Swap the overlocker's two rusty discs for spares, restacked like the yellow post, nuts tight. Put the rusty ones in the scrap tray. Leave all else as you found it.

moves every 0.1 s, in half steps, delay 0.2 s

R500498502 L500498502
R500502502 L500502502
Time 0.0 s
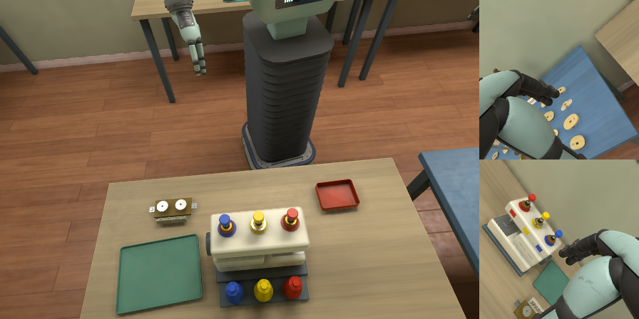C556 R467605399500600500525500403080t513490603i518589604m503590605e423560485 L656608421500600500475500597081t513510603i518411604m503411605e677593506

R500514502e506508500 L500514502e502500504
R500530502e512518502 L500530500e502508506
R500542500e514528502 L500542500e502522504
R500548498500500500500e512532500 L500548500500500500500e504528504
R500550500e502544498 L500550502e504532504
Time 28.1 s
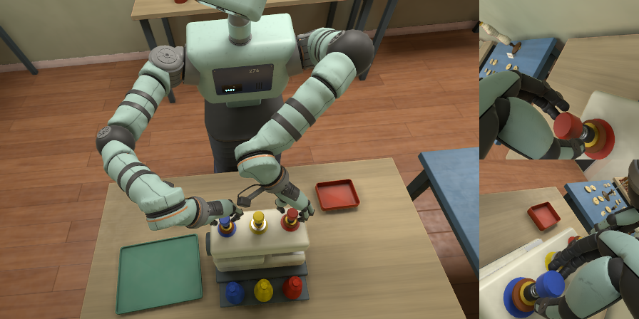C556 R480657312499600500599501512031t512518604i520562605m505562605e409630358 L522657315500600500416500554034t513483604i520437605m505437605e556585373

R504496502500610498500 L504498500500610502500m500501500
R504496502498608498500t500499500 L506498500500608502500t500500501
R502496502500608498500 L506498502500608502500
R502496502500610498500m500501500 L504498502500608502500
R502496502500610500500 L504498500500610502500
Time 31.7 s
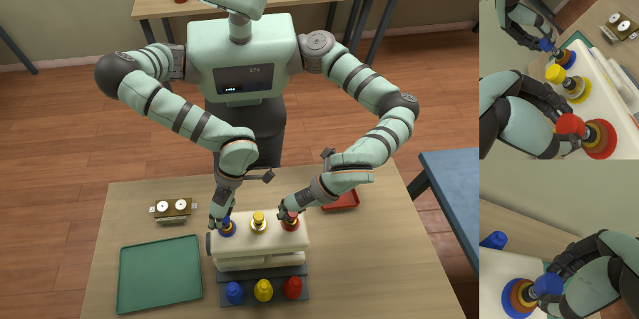C556 R481657312500600501462501407020t512523604i520556605m505555605e422590365 L523656315501600500588499547020t513477605i521445605m505444605e596626373

R498498502500392500500 L498496504500390500500
R498498502500392500500 L498496502498390500500
R498498502500390500500 L498496502498390500500
R498498502500390500500t503514496 L498496502500390500500
R498498502502392498500 L498496502502390498500
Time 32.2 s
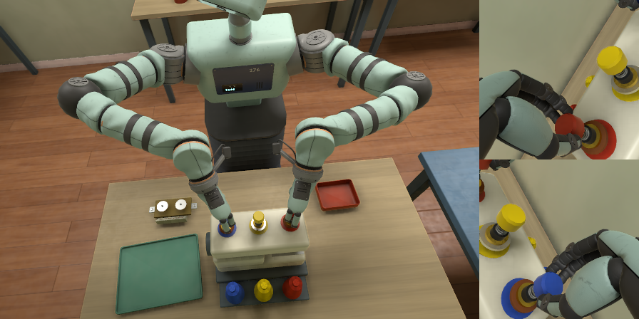C556 R480656312499600500561501421020t512523604i520555606m505555605e400606366 L522656315500600500504500600020t512477605i521445605m505444605e589611371

R500498502502390500500 L498496504500390498500t503484496i498507498m500507498e386432484
R500498504502388500500 L498496504500390496500
R500496504500390500500 L498496504502392498500e372454496
R500496504500400500500e592544462 L498498504502402498500e372458506
R500496504500418500500e594544470 L498498504500416498500e372466520
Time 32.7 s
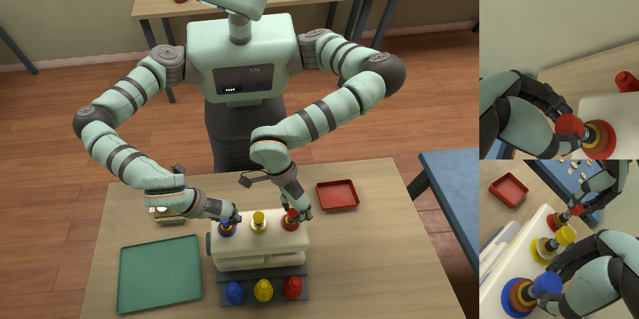C556 R480656312500600500599500513020t513523604i520556606m505555605e410621358 L522657315499600500415499553020t513477605i520445605m505444605e560594369

R498498504500452500500 L496494504500450500500e412484514
L496494504500484500500
hold
hold
R498496504498500502500
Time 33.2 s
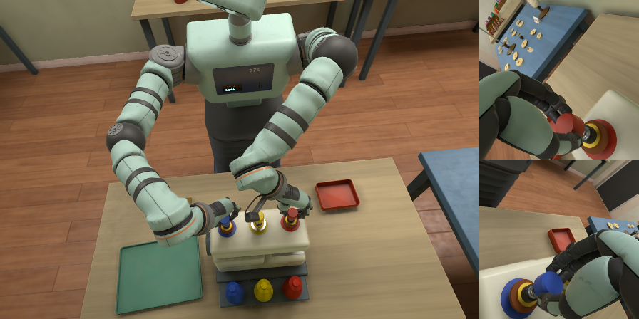C556 R480656312501600500581499559020t513523604i520556606m505556605e422626354 L522656315500600500400500506020t513477605i520444606m506444605e542588372

Rt502509498i499492498m500495499 Lt501489497i499506498m500506498
R498498504500502502500t500503499i500497499m500498499e508508498 Lt500496499i500502499m500502499
Rt500499500i500501500m500501500e510512498 L498496504500502500500t500501500i500499500m500499500
Rt500499500i500502500 Lt500502500m500499500
R498498504500504502500t500499500i500502500m500502500 L498496502500502500500t500502500i500499500m500499500
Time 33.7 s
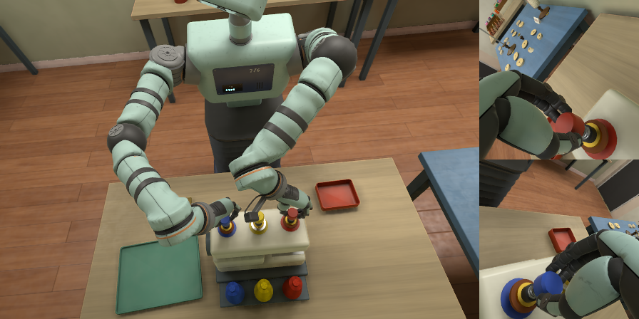C556 R480656312501600500581499559021t513522604i521556606m505556605e422627354 L522656315500600500400500507021t513477605i520443605m506443606e542588372

R498498504500508502500t500498500i500502500m500502500 L498498502500506500500t500503500i500498500m500498500
R498496504500516500500t500495500i500505500m500505500 L500498504500516500500t500506500i499495500m500495500
R500496504498540500500m500506500e464518508 L500496504500542500500m500495499
R502498504498568500500i499503500 L502496502500568500500t499504500m500497500
R502498504500590500500i499500499m500501500 L502498502500588502500t499501500i500500499m500500499
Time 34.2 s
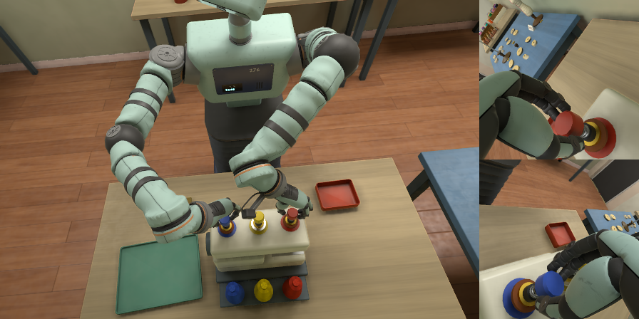C556 R480656312500600500587500550029t512519604i521561606m505560605e420628354 L522656315500600501402500518030t513481605i520439606m506438606e544587372

R502496504500604500500 L502496502500602502500m500501500
R502496504500608500500 L504496504500608502500
R504496504498608498500 L504498502500608502500m500501500
R504496502498608498500 L504498502500608502500
R502496502500608498500 L506498502500608502500
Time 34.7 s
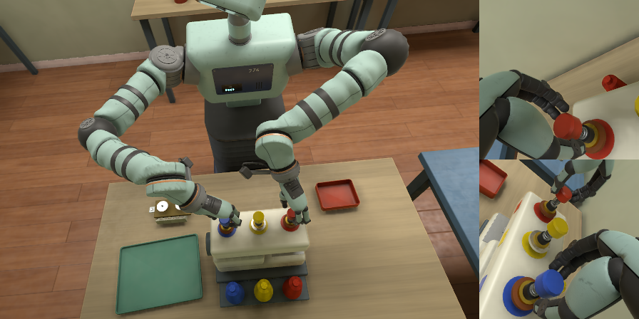C556 R480656312499600500588501452033t512517604i520562605m505563605e400625362 L521656315500600501463499593033t513483605i520438605m506437605e575590374

R502496502500610498500 L506500500500610502500
R502496502500610500500 L504500500500610502500
R502496502500610500500 L504498500500608502500
R502496500498610500500 L504498500500608502500
R502496502500610502500e602432488 L500500500502608502500
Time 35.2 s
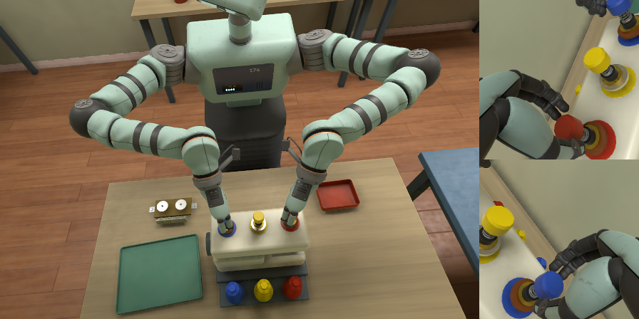C556 R480657313500600501514501401033t512517604i520562605m505563605e404614362 L522656315501600500554499584033t513483605i520438605m506438605e594603377

R500496502500610502500 L500500500502608502500
R498494502500610502500 L500498502502610502500
R500498504500608502500e622456512 L498498504500608500500
R500498504502596502500e626456526 L496496502498598500500e412544452
R500494504500580502500e620462536 L498498502500580500500e412544460
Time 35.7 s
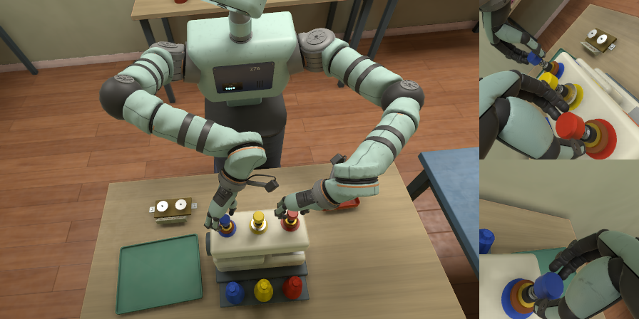C556 R480657312500600500421500438033t512517604i520562605m505562605e431597360 L523656315500600501600500497033t513483605i520438605m506438605e590619371

R502490504498546500500e578480526 L500498504500546498500
R500490504 L498496506
R498494504500502500500
hold
R498500502
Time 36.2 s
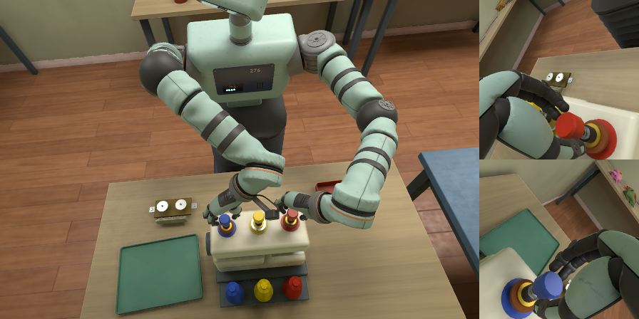C556 R481656312500600500402500482033t512517604i520562605m505562605e453587367 L523656315499600500587501450033t513483605i520438605m506438605e575626363

L500498500500500500500
hold
hold
hold
hold
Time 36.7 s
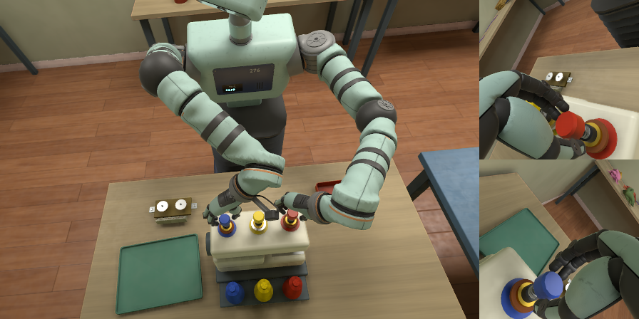C556 R481656312500600500402500482033t512517604i520562605m505562605e454588367 L523656314500600500587500450033t513483605i520438605m506438605e575626363

Rt500505500i500496500m501495500 Lt500494500i500504501m500505500e492510498
hold
R498498502500498500500m500495500 L498498504500498500500t500494500i500504500m500505500
Rt500504500i500496500m500495500 Lt500494500i500506500m500505500e492512498
Ri500501500m499500500 L500498504t500500499i500506500m500505500
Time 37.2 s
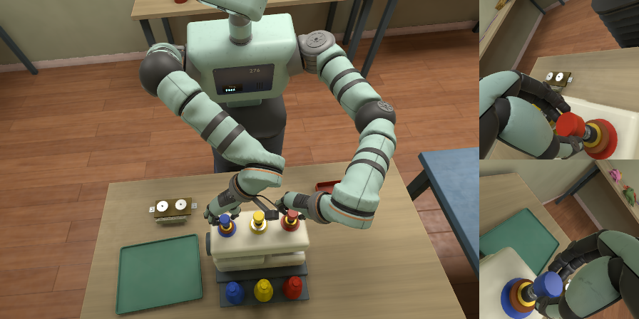C556 R481656312500600500402500482026t512521604i520559605m506559605e454588367 L523656314500600500587500451025t513479605i520441606m506442605e575627363

Rt500499500i500501500m500499499 Lt500499500i500501500m500501500
R500498502500498500500t501505499i500498500m500497499 L500498504500498498500t501493498i500502499m500502499
R500496502500492500500t501511497i500494499m500494498 L500498502500492498500t501486497i499504498m500504498
R498496502500464500500t501512497m500494498 L500498502500464500500t502482495i499507498m499507497
R498496502500430500500t500508498i500496499 L500496504500430500500t502484495
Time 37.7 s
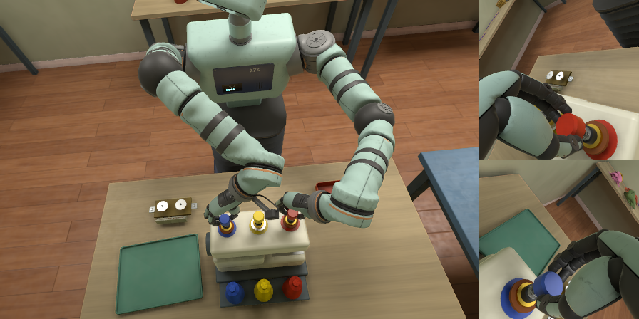C556 R481656312500600500402500479022t513523604i520558605m505557605e453587367 L523656314500600500589500454021t513477605i520443605m506444605e575629363

R498496502500408498500t501510498i499496499m500494498 L498496504498408500500i499508498m499507497
R498496502500396498500t501511497i499495499m500493498 L498496504498396500500
R498496502500392498500t501513497i499494499m500492498 L498496504500392500500m500507498
R498496502500392498500t501513496 L496496502500390502500
R498496502500392500500 L496496502498390502500
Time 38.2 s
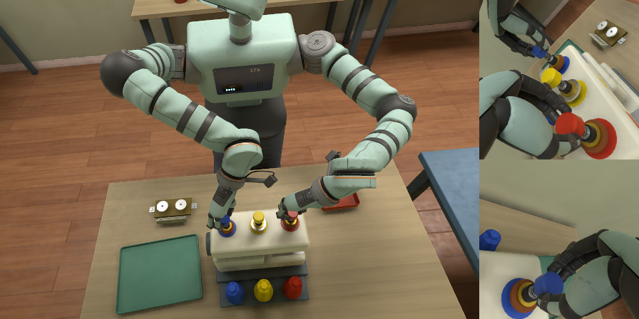C556 R481656312500600501444500417021t513524604i520557605m505557605e435586366 L523656315501600500596499527020t512476604i520443605m505444605e591630370

R498496502500390500500 L496496504498392500500
R498498502500390498500 L496496504500392500500
R498498502500392498500 L496496502500390500500
R498496502500392500500 L498496502500390500500
R498496502500390500500 L498494502500390500500
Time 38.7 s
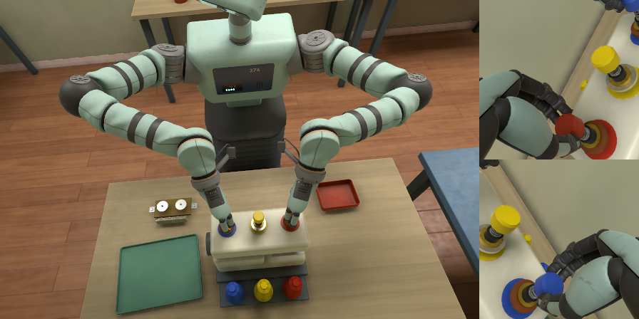C556 R480656312500600500552500415020t512523604i520557605m505557605e402603366 L522656315500600501514499599020t511477604i520445605m505445605e592614373

R498496500500390500500 L496494502500392498500
R498494502500390500500 L496494502500392496500e386428486
R500492504500390500500 L498492502500390496500
R500492504500390500500 L496490504500390498500
R500490504500400500500e596542460 L496492504502400498500e372458510
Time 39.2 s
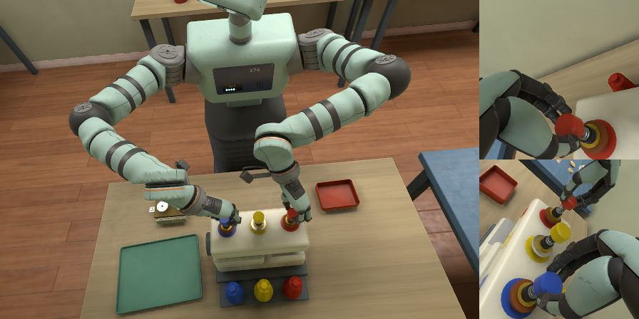C556 R480656312500600500600500502021t513524604i520557605m506557606e406619360 L522656315499600500422499562020t511477604i520445605m505445605e566596368

R500490504500416500500e594540468 L498492504502416498500e370458520
R498492506498450500500e564520482 L496488504498450498500e414480518
L496488504498484500500e468498506
hold
hold
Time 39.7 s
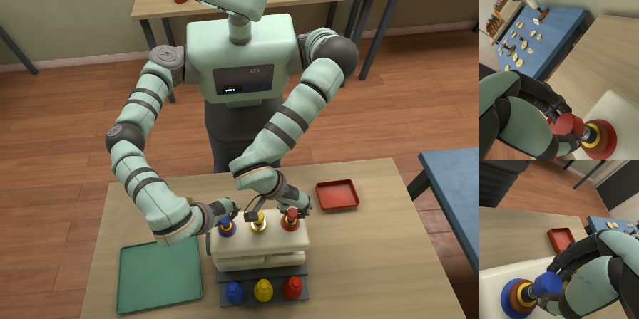C556 R480656312501600500580499559021t513524604i520557605m506557606e422626354 L522656315500600500400500506020t511476604i520444605m505444606e543588372

R498496504t499509498i499495499m500493498 L498494504t503489497i499506498m500506497
R498498504t500503499i500498499m500498499 L498496504500502500500t501496499i500502499m500502499
R498498506500502502500t500499500i500501500m500501500e512512496 Lt500501500i500499500m500499500
Rt500499500i500502500e510516498 L498496502500502500500i500499500m500499500
R500498504500508500500t501498500i500502500m500502500 L498496502500508500500t500502500i500499500m500498500
R500498502500516500500t501498500i500503500m500503500 L498496504500516500500t500503500i500498500m500498500
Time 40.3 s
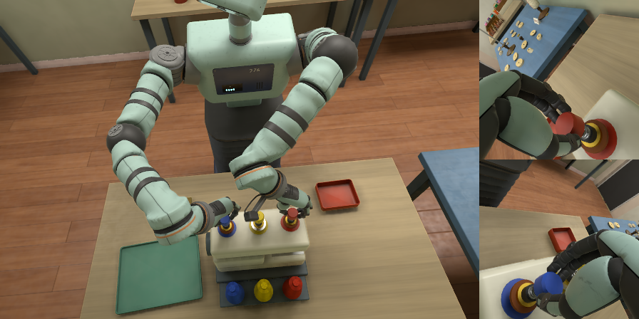C556 R480656312500600500581500559023t513522604i520558605m506558606e422628354 L522656315500600500400500507023t512477604i520442605m505442606e543588372

R498498504500540502500t501496500i500504500m500505500 L500496504500540500500t500505500i500496500m500496500
R500498504500568502500i500503500 L502498502500568500500i500496500m500496500
R502496504500590500500t500497500m500502500 L502498502500590500500t501503500
R502496502498604500500t499498500m500500499 L502496502500602502500t501502500i499500500m501499500
R502498502498608500500 L504496502500608502500i500501500
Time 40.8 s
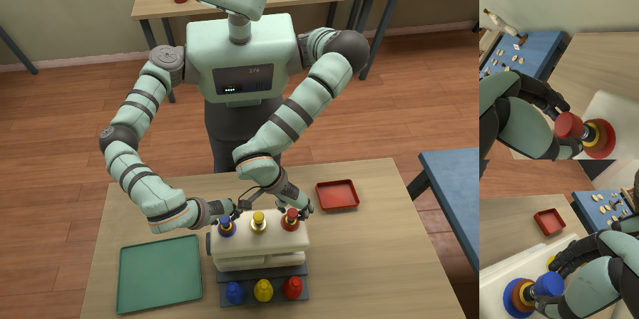C556 R480656312499600500595501531031t514519604i520562605m506563606e414630356 L522656315500600500407500537031t512481604i520438605m505438606e551586373

R504496504498608498500i500499500 L504496502500610500500
R504496504498608498500m500499500 L504498502500608502500m500501500
R502498502500610498500 L504498502500608502500
R502496502500610498500 L504498502500608502500
R502494502500610498500 L504498500500610502500
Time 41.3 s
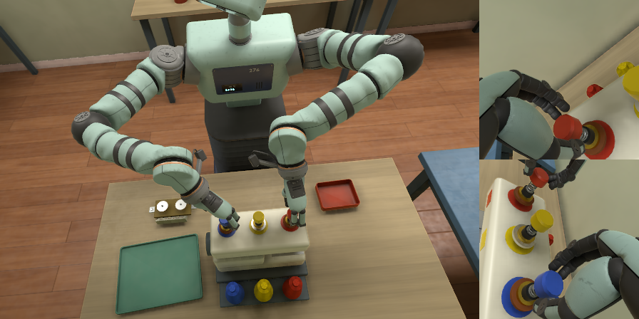C556 R480656312499600500576501435032t513517604i520562605m506563605e399623363 L522656315500600500484500599033t512483604i520438605m506437606e581593375

R502496502500610500500 L504498500500610502500
R502496502500610500500 L504500500502608502500
R500496502500610502500e602430488 L502500500502608502500
R500496502500610502500 L500498500500610502500
R500494502500610502500 L500498502500610502500
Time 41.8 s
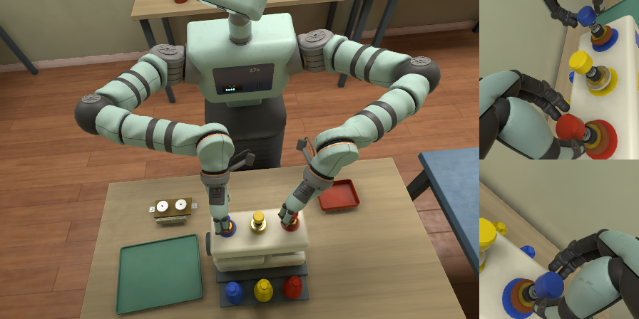C556 R481657312501600501472501404032t513517604i520562605m506562605e418603360 L523656315501600500583499556033t513483604i520438605m505438606e596614375

R500498504500608502500e626454512 L498498504500608500500
R500498504500598502500e626454526 L496496502500596500500e410544452
R498494504500580502500e620464534 L498496502500580500500e410542460
R500490504500546500500e578482524 L500498504498546498500
R502490504
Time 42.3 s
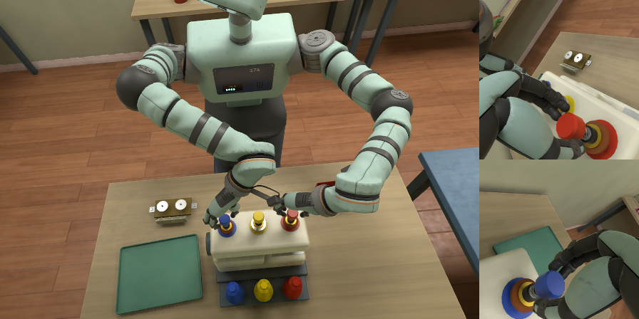C556 R480657312500600500405500470032t513517604i520562605m506562605e450589365 L523656314499600501593501463033t513483604i520438605m505438606e577626364

L496496504500502496500
hold
L498498502
hold
hold
